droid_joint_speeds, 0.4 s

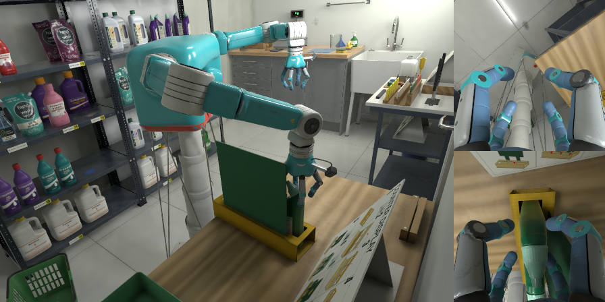R joints 71 76 -89 96 95 -67 -157, 446 -418 185, -3 1 -100, -99 -15 3, 55, tips 0 -34 123, 36 0 122, 0 35 123, -33 0 123. L joints 84 50 -68 104 -84 93 53, 436 159 335, 0 -1 -100, 95 -32 0, 55, tips 0 34 123, 34 0 123, 0 -34 123, -35 0 123. Torso joints 566. Base. Camera 424 -1109 666, -21 87 -44, 98 19 -8

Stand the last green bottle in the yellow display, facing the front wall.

[0.18, 0.14, 0.07, 0.12, 0.12, -0.22, 0.01, 0.56, 0.000, 0.000, 0.000, -0.004, 0.000, 0.001, 0.000, 0.000, 0.000, 0.000, 0.000, 0.000, 0.00, 0.00, 0.00, 0.00, 0.00, 0.00, 0.00, 0.56, 0.000, 0.000, 0.000, 0.000, 0.000, 0.000, 0.000, 0.000, 0.000, 0.000, 0.000, 0.000, 0.001, 0.000, 0.000, 0.000]
